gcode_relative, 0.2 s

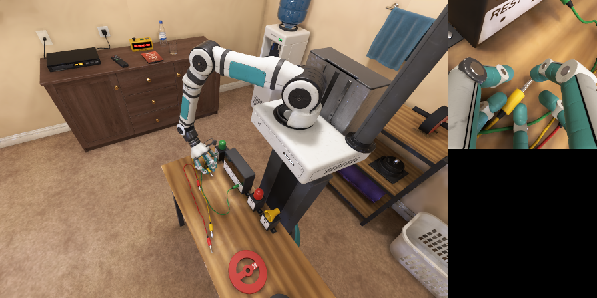R 288 -204 30, -27 68 -68, 96 16 -23, 40, tips 0 -29 147, 27 -9 147, 17 23 147, -18 19 144, -28 -7 145. Base. Camera 555 425 931, -32 -60 -73, -91 41 6

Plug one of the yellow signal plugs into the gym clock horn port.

G91 G1 X-0.2 Y-0.7 Z5.1 A0.0 B0.0 C0.0 S49.6
M100 (ring) 0.0 1.2 0.0
